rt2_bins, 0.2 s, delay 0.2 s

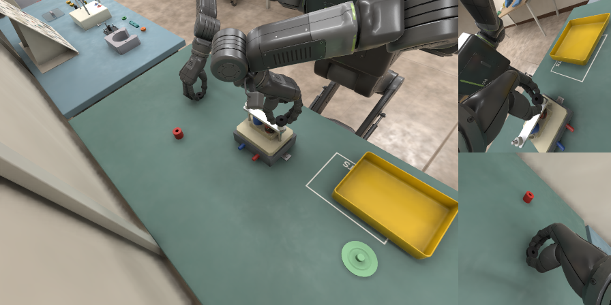R 472 -315 15, 0 0 -100, 100 -1 0, 22, tips 15 27 125, 23 63 125, 6 64 125, -11 43 56, -22 42 51. L 470 55 148, 0 0 -100, 85 -52 0, 22, tips 13 -27 124, 24 -65 125, 6 -64 125, -10 -42 56, -22 -41 51. Base. Camera 795 287 606, -31 -47 -83, -71 69 -13

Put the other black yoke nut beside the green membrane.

0 128 128 128 128 128 128 237 127 128 128 128 128 128 128 129 128 128 128 128 128 128 128 128 128 128 129 127 208 236 130 128 128 128 128 128 128 128 128 128 128 128 128 128 128 128 128 128
